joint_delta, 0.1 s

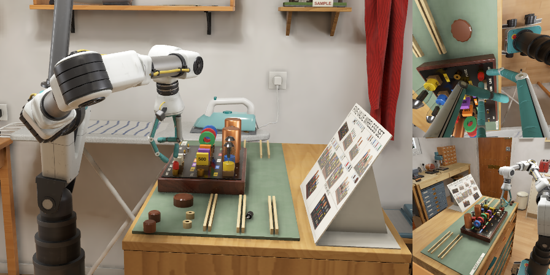R joints 137 55 -110 124 -61 75 103, 391 -93 114, 3 24 -97, -79 60 12, 50, tips 0 54 154, 18 10 199, -17 10 200. Torso joints 237. Base. Camera 610 -1574 527, -8 97 -23, 100 9 1

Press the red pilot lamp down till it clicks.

R499500500501500499499499t500500500i500500500m500500500 B500500500
